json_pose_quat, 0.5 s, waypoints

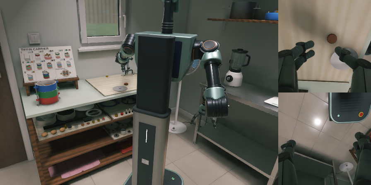R 162 -268 794, 0 0 -100, 0 100 0, 126, tips 0 -75 146, 12 74 147, -12 74 147. L 563 561 942, 0 0 -100, -50 -87 0, 45, tips 0 31 145, 12 -31 147, -12 -30 146. Base. Camera -1026 -351 1465, 84 40 -38, 44 -90 3
{"right": {"position": [0.162, -0.268, 0.794], "rotation": [0.001, 0.000, -1.000, 0.000], "gripper": 0.126, "thumb": [0.000, -0.075, 0.146], "index": [0.012, 0.074, 0.147], "middle": [-0.012, 0.074, 0.147]}, "left": {"position": [0.563, 0.561, 0.942], "rotation": [0.001, -0.966, 0.257, 0.001], "gripper": 0.045, "thumb": [0.000, 0.031, 0.145], "index": [0.012, -0.031, 0.147], "middle": [-0.012, -0.030, 0.146]}, "base": [0.000, 0.000, 0.000]}

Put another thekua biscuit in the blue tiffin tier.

{"right": {"position": [0.161, -0.268, 0.794]}, "left": {"position": [0.535, 0.540, 0.846], "gripper": 0.056, "thumb": [0.000, 0.037, 0.145], "index": [0.012, -0.036, 0.147], "middle": [-0.012, -0.036, 0.146]}}
